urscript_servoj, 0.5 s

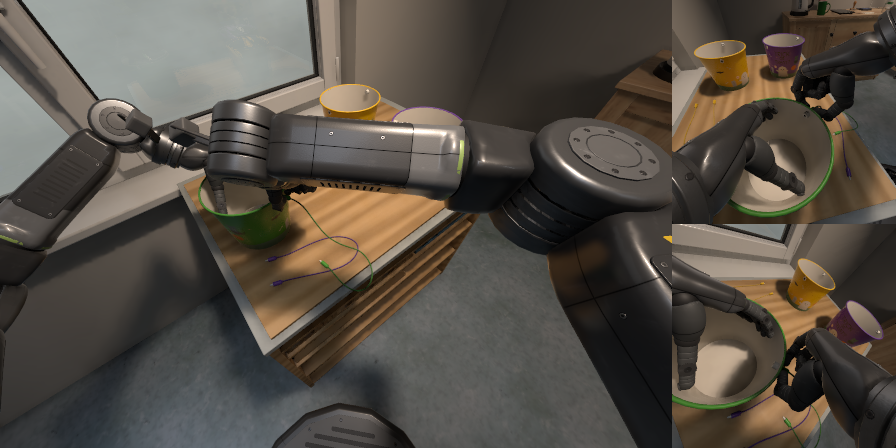R joints 114 -7 -86 84 58 -93 104, 538 168 129, 2 16 -99, 98 -19 -1, 2, tips 17 34 106, 19 57 108, 6 46 62, -10 43 56, -22 42 51. L joints 78 60 -47 90 113 -76 -3, 541 248 118, -35 -45 -82, -79 61 1, 96, tips 13 13 121, 20 -122 113, 4 -120 115, -12 -122 111, -28 -116 93. Torso joints 106. Base. Head 9 34. Camera 228 15 462, 61 12 -78, 14 -99 -4
servoj([1.9816, -0.1266, -1.5071, 1.4652, 1.0172, -1.6207, 1.8092]) # right
rq_move(249) # right
set_thumb([0.017, 0.034, 0.106]) # right
set_index([0.019, 0.057, 0.108]) # right
set_middle([0.006, 0.046, 0.062]) # right
set_ring([-0.010, 0.043, 0.056]) # right
set_little([-0.022, 0.042, 0.051]) # right
servoj([1.3635, 1.0447, -0.8193, 1.5630, 1.9774, -1.3234, -0.0439]) # left
rq_move(0) # left
set_thumb([0.013, 0.013, 0.121]) # left
set_index([0.020, -0.122, 0.113]) # left
set_middle([0.004, -0.120, 0.115]) # left
set_ring([-0.012, -0.122, 0.111]) # left
set_little([-0.028, -0.116, 0.093]) # left
set_torso([0.106])
set_base([0.000, 0.000, 0.0000])
set_head([0.1486, 0.6010])

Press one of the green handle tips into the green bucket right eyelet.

rq_move(226) # right
set_thumb([0.017, 0.029, 0.106]) # right
set_index([0.018, 0.065, 0.108]) # right
set_middle([0.006, 0.044, 0.073]) # right
set_ring([-0.010, 0.041, 0.064]) # right
set_little([-0.021, 0.039, 0.059]) # right
servoj([1.3548, 1.0464, -0.8194, 1.5652, 1.9787, -1.3148, -0.0473]) # left
set_thumb([0.015, 0.030, 0.112]) # left
set_index([0.021, -0.124, 0.112]) # left
set_middle([0.004, -0.124, 0.113]) # left
set_ring([-0.013, -0.126, 0.109]) # left
set_little([-0.029, -0.121, 0.088]) # left
set_base([0.000, 0.000, 0.0002])
